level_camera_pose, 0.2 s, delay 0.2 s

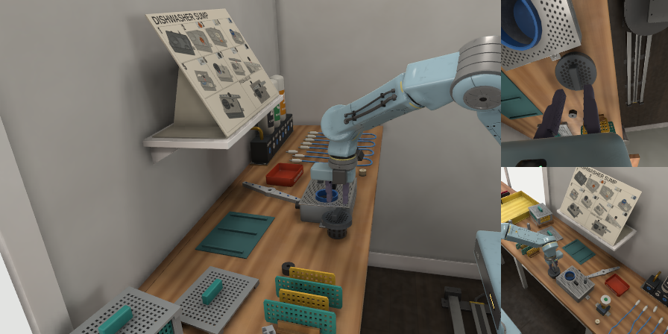R 193 462 881, 1 100 1, 91 0 -42, 29. Camera 572, -3 37 93, 100 9 0
R548615470501600501591500458029

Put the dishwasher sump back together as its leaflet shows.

R547622471501600501591500459029
